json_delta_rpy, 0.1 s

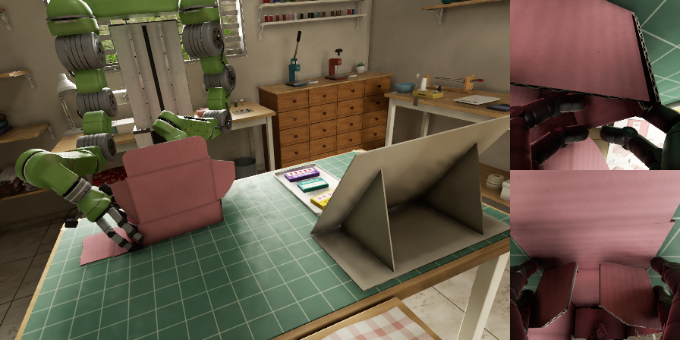R 494 -101 25, -5 57 -82, -99 -12 -3, 123, tips 18 -70 146, 18 68 145, -18 75 146, -18 -80 143. L 468 123 58, 62 36 -70, -49 87 2, 19, tips 19 19 129, 18 -15 128, -18 -14 130, -18 13 129. Base. Camera 1206 88 453, -89 19 -41, 25 96 -9

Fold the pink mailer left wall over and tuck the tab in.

{"right": {"grip": 0.85, "middle": {"middle_x": 0.0, "middle_y": 4.0, "middle_z": -2.0}, "ring": {"ring_x": 0.0, "ring_y": 2.0, "ring_z": 1.0}}, "left": {"grip": 0.14}}
